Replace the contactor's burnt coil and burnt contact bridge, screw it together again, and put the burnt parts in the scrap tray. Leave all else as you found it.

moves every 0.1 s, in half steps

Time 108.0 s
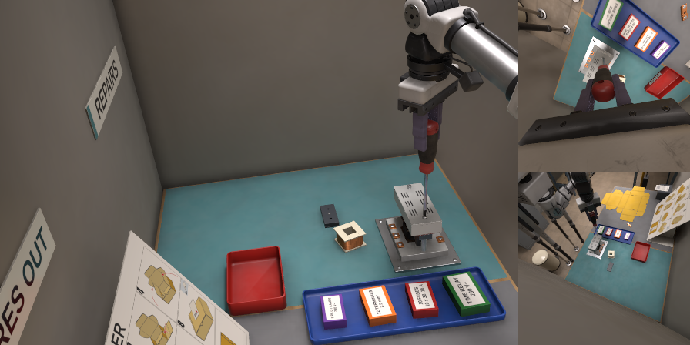C532 R559628460500600500422500437031e600599385

R499498503501626502500e500498500
R499498503500628500500e498500501
R499500503500628500500e496502501
R501500502500628500500e498502501
R503500501501626502500e500500500
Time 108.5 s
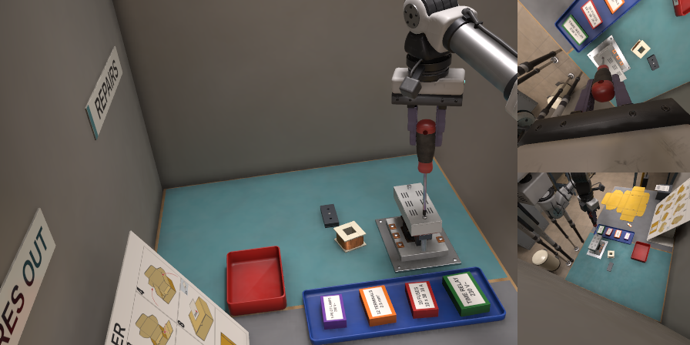C532 R559628460501600500410501543031e599599385

R503500501501626502500e501498502
R503500501499626503500e500500500
R503500501498628501500e500500500
R503498501500628500500e500500500
R503500501500626500500e500502500
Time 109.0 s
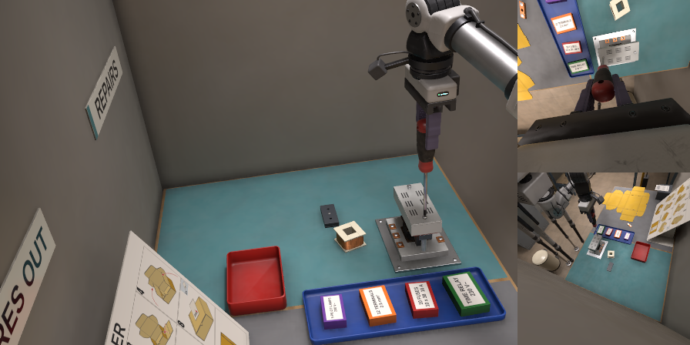C532 R559628461500600500500500600031e599599385

R502500499501618502500e499506498
R502506499500578500500e499506498
R500512500500524500500
R498510501500456500500e521474500
R498506501500404500500e541444504
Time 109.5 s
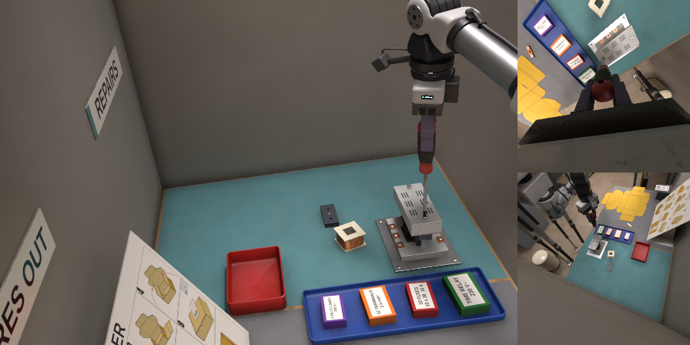C532 R560629461500600500523500597031e600598385

R497506499499378498500
R497504499499372498500e523468505
R497504499499370498500e505492503
R497504499499370498500e498502501
R497504499500372500500e499502498
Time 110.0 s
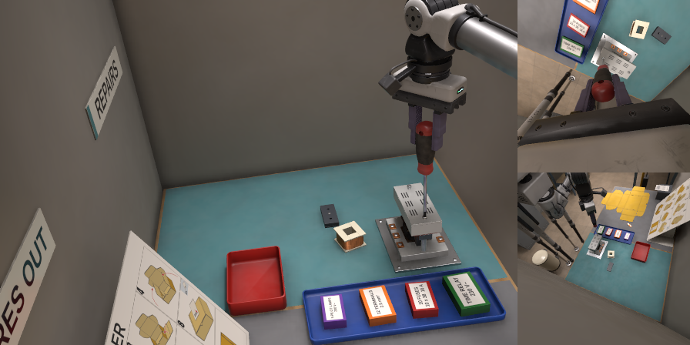C532 R559629460500600500423500564031e606590386

R497504499500372500500e502498499
R497504499500370500500e504496499
R499504498502370499500e506498498
R499504498500372500500e506498498
R499504498500372500500e503502497
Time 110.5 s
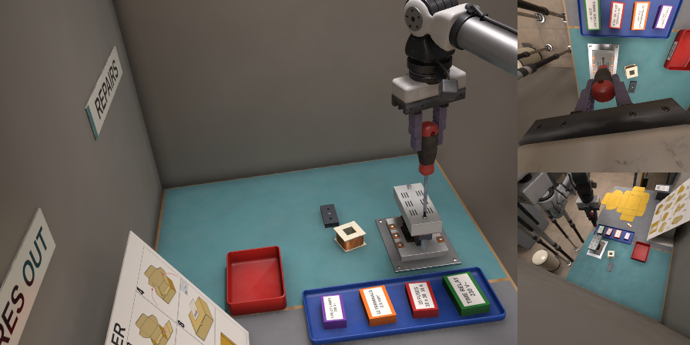C532 R559629460501600500409500459031e607589386

R499504498500370500500e501506497
R499504498500370500500e501508496
R499504498500370500500e501506496
R502504499500372500500e503504495
R502504499500372500500e510492499
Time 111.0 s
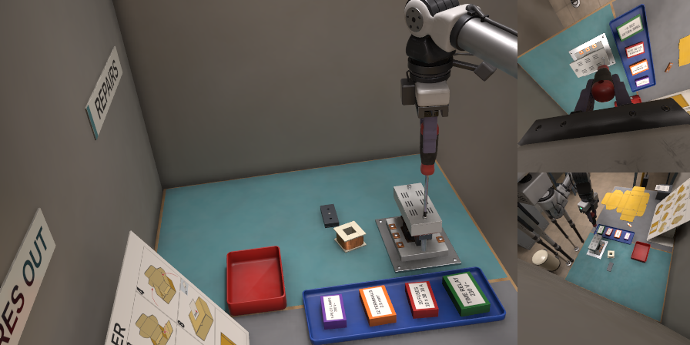C532 R559629460501600500498500400031e607590385

R502504499500372500500e513490500
R500504500500370500500e506496500
R501504502500370500500e500502500
R501504502500370500500e498502501
R501504502500380500500e502498499
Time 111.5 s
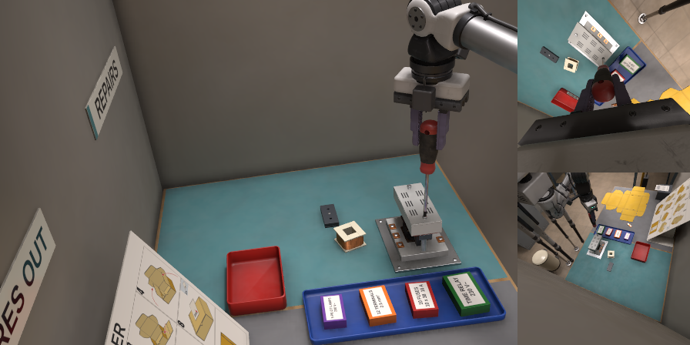C532 R560629460500600501589500455031e608589386

R500504500500422500500e500500500
R497504499500466500500
hold
hold
R500498500
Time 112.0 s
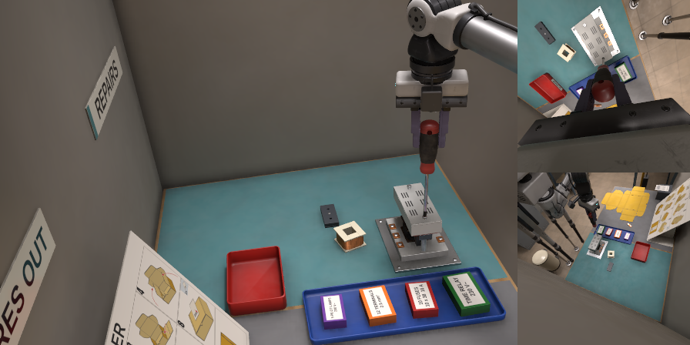C532 R560629460500600501597500477031e608588386

R500492500498508501500
R499492498498548501500
R499496498500594500500
R497500499500622500500e449570491
R497500499501626502500e470542497
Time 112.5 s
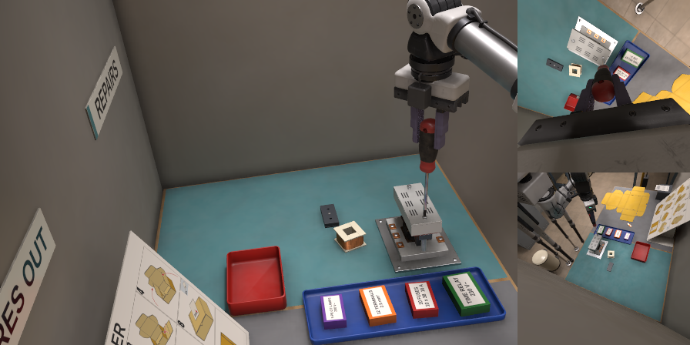C532 R560628460500600500562500422031e601598384

R497498499499626503500e492510501
R499498498498626501500e501494502
R498500501498628501500e503494501
R496500501500628500500e503494501
R498500501500626500500e501496502
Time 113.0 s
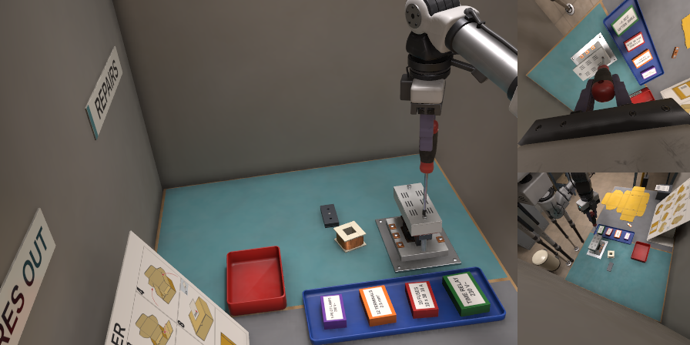C532 R559628460500600500467500406031e600598385

R498500501500626500500e498498501
R499500503501626502500e494504502
R499500503501628502500e494504502
R501500502499628503500e498500501
R501498502498626501500e501494502
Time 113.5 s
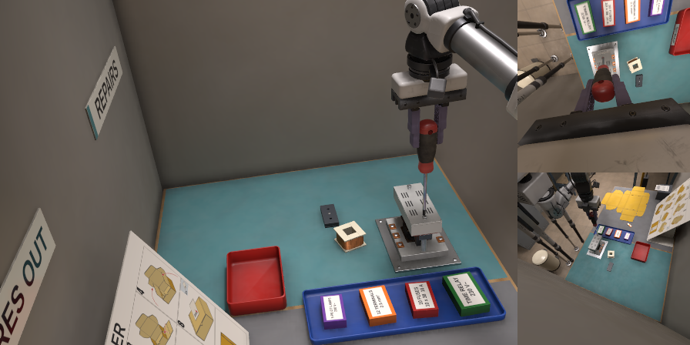C532 R559628460500600500400500500031e599599385

R501498502500626500500e501496502
R501500502500628500500e500500500
R501500502501628502500e500500500
R503500503501626502500e500500500
R503500501500626500500e498502501
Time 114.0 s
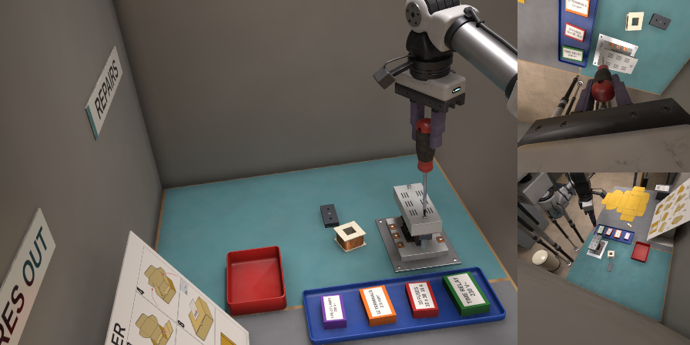C532 R559628461500600500456500590031e599598385

R503500501500628500500e500502500
R502500499500628500500e502500499
R502500499501618502500e497506499
R502506499501576502500
R500512500500524500500
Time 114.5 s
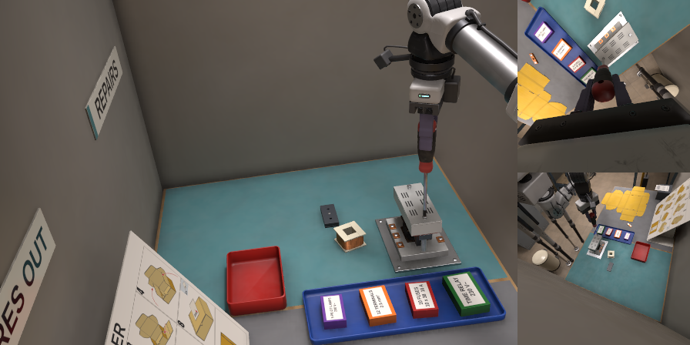C532 R560629461499600500543500590031e598600385

R498510501499456498500e519474500
R498508501499404498500e535452503
R498506501500378500500e542444505
R498504501500372500500e532458507
R497504499499370498500e516476505
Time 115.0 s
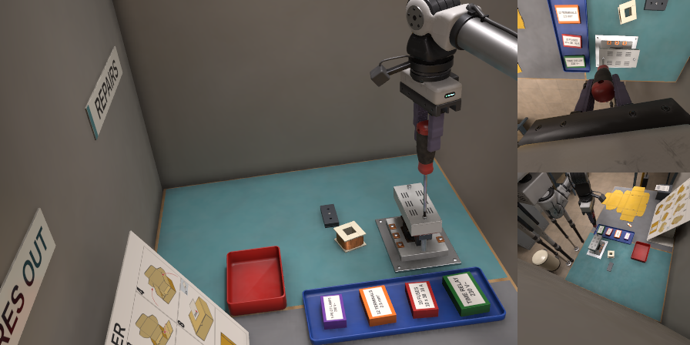C532 R559629461500600500458500591031e605591386

R497504499499370498500e505492503
R497504499502372499500e502500499
R497504499500372500500e502498499
R497504499500370500500e501502497
R497504499502370499500e499508496
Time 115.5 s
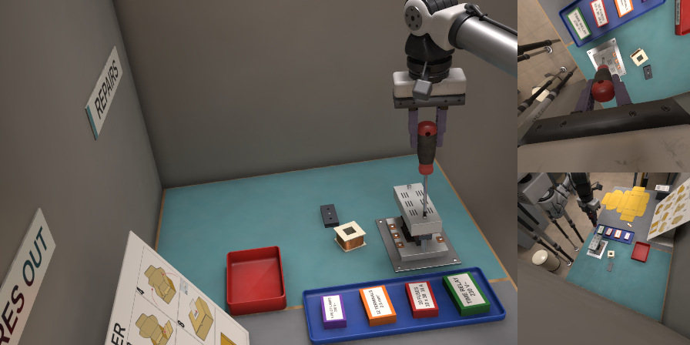C532 R559629460500600499401500513031e606590386

R499504496502372499500e506500498
R499504498500372500500e510492499
R499504498500370500500e508496499
R500504500500370500500e504500499
R501504497500370500500e503504497
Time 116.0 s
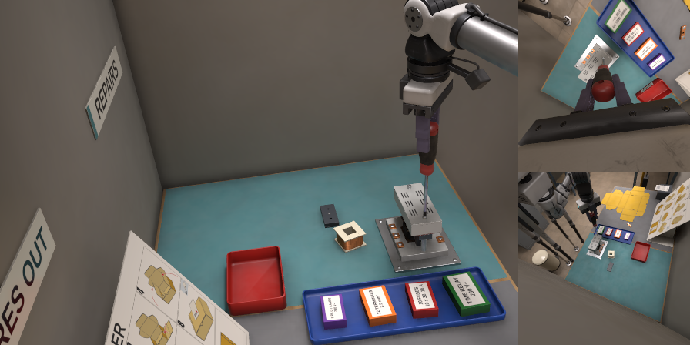C532 R559629460501600500455500411031e607589386

R502504499500372500500e501506496
R502504499500372500500e501506496
R500504500500370500500e501502497
R500504500500370500500e501502497
R500504500500370500500e504500499
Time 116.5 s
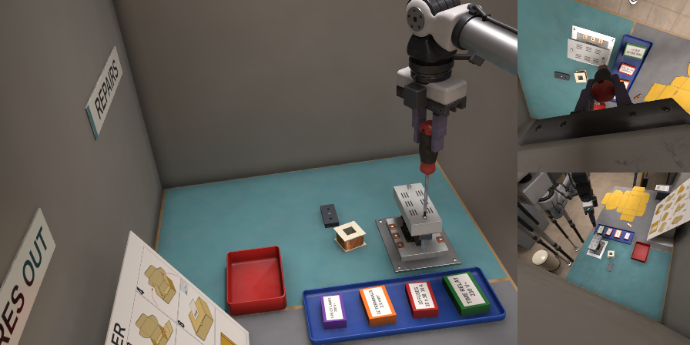C532 R560629460501600501561500421031e607589385

R501504502500372500500e504496501
R501504502498380501500e511486503
R500504500498420501500
hold
R499504498500492500500
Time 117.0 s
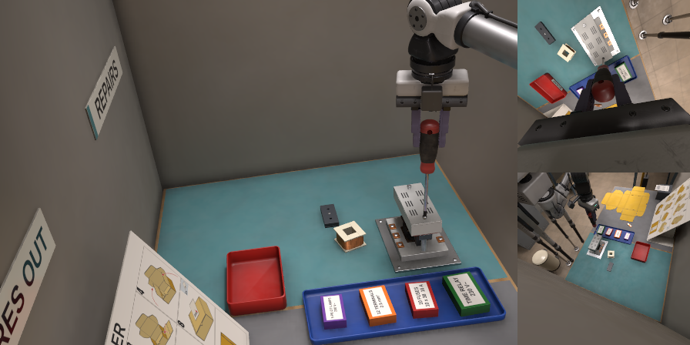C532 R560629460500600501597500477031e609587386

hold
hold
R500498500e494506500
R500492500498508501500e484516497
R497490499498550501500e467538494
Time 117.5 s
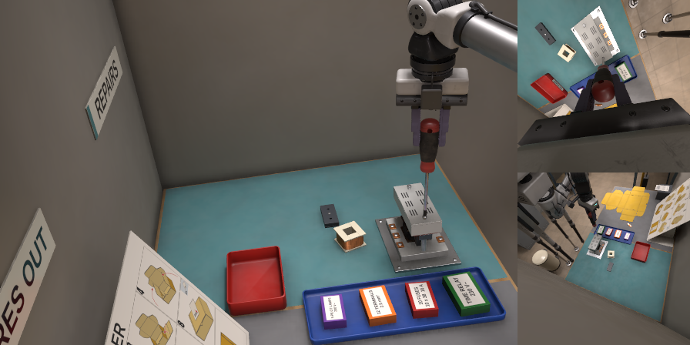C532 R560628460500600500596500472031e608589386

R497494499500596500500e453560490
R497500499500620500500
R497502499500624500500e470540497
R499500498498626501500e492508501
R499498498499626503500e503494501
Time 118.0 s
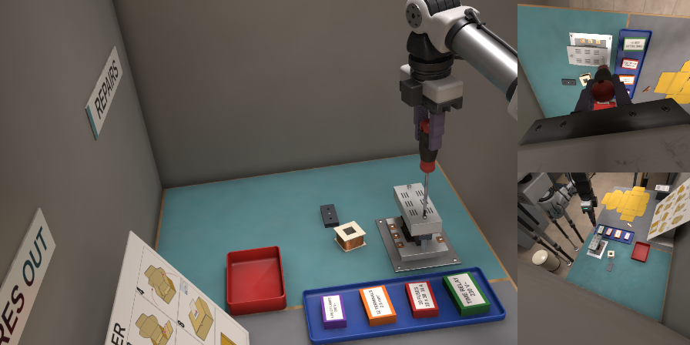C532 R559628459500600500523500403031e599600385

R498498501501628502500e500498500
R496502501500628500500e500498500
R498500501500626500500e501496502
R499500503500626500500e503494501
R499498503501626502500e503494501
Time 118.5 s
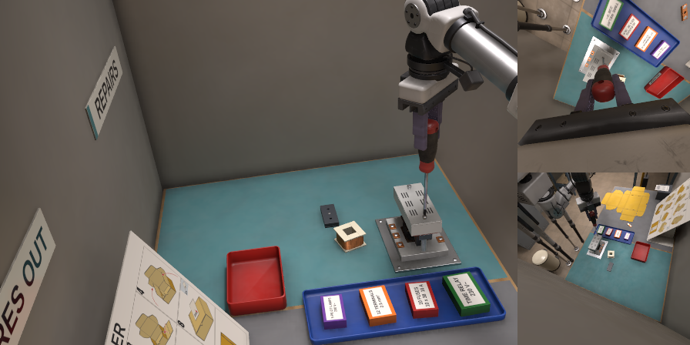C532 R559628460501600500422501437031e599599385

R499500503499628503500e501494502
R499500503499628503500e499496503
R501500502500628500500e499498503
R501498502500626500500e496504501
R501498502500626500500e496504499
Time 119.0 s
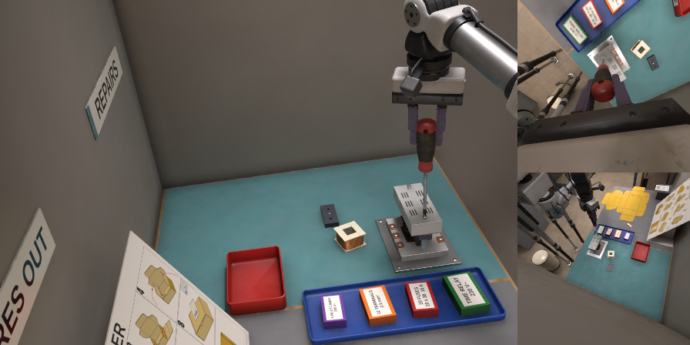C532 R559628460500600500410500543031e599598385

R501500502501626502500e500500500
R503500501501628502500e506496498
R503500501501628502500e504498499
R503500501498626501500e498500501
R502500499498626501500e496506499
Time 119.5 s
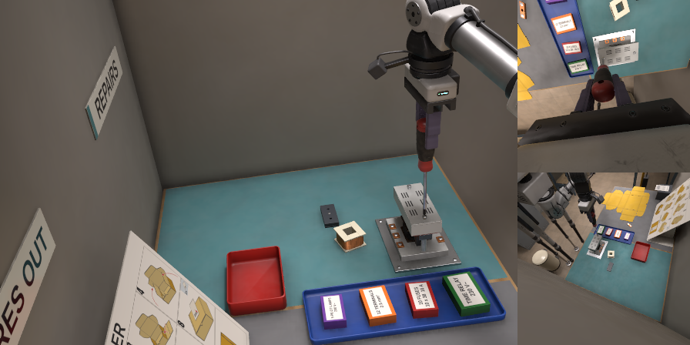C532 R559628461500600500499500600031e599598385

R502500499500620500500e501502497
R502506499500578500500e505500496
R502512499500522500500
R500510500500456500500e523474499
R498506501500404500500e532458502
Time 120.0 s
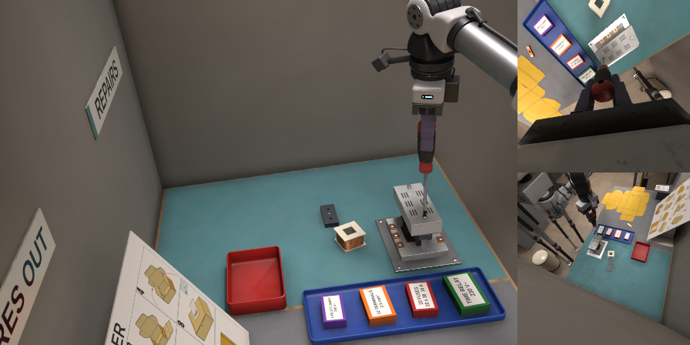C532 R560629461500600500532500595031e601597385

R498506501499378498500
R496504499499372498500e523468505
R497504499499372498500e509486503
R497504499500370500500e504496501
R497504499500370500500e504496501
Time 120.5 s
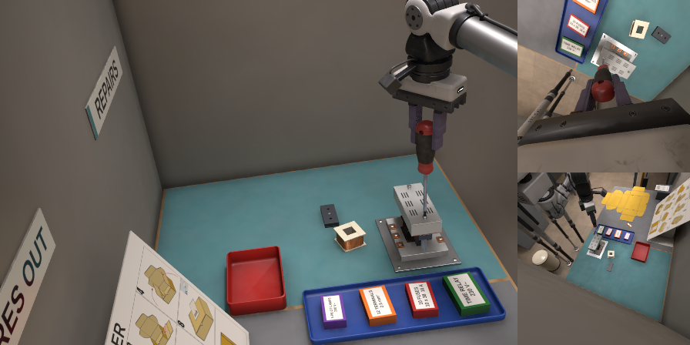C532 R559629460500600500423500564031e606590386

R497504499500372500500e504496499
R497504499500372500500e504498499
R499504498500370500500e503502497
R499504498500370500500e503504497
R499504498500372500500e501506496
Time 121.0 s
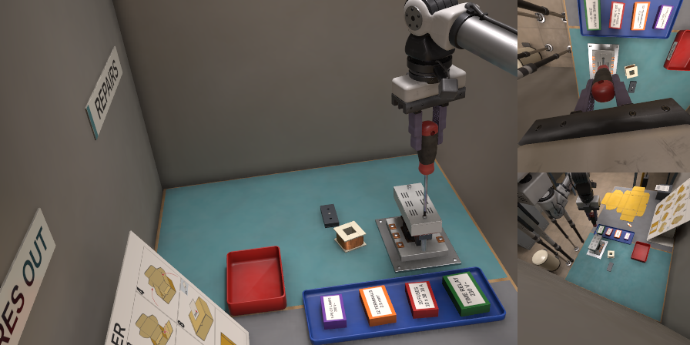C532 R559629460501600500409500458031e607589386

R499504498500372500500e500508494
R499504498500370500500e501506496
R501504497500370500500e503504497
R501504497500370500500e512492498
R502504499500372500500e511490501
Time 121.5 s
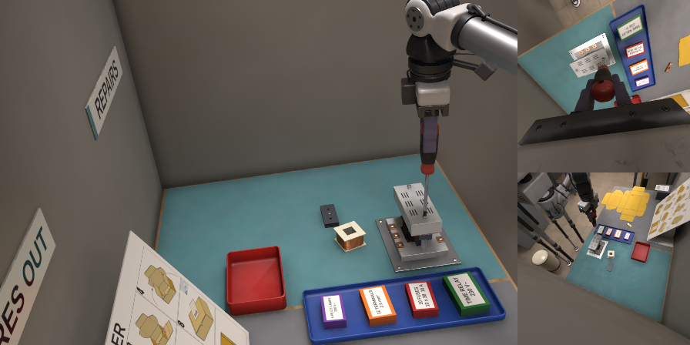C532 R559629460501600501498501400031e607589386

R500504500500372500500e506496500
R501504502500372500500e500502500
R500504500500370500500e499502498
R501504502500370500500e497504499
R500504500500378500500e495510497
